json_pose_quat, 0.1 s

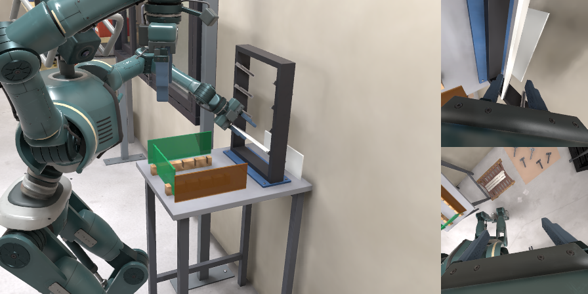R 313 -365 520, 0 0 -100, 0 -100 0, 110. L 566 319 161, 76 -1 -64, 62 26 74, 47. Base. Camera 371 -1213 765, 6 91 -40, 100 -5 4
{"right": {"position": [0.313, -0.365, 0.520], "rotation": [0.000, -1.000, 0.000, 0.000], "gripper": 0.110}, "left": {"position": [0.566, 0.319, 0.161], "rotation": [0.336, 0.554, 0.718, 0.254], "gripper": 0.047}, "base": [0.000, 0.000, 0.000]}

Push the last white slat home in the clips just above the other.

{"left": {"position": [0.589, 0.317, 0.173], "rotation": [0.295, 0.558, 0.752, 0.190]}}
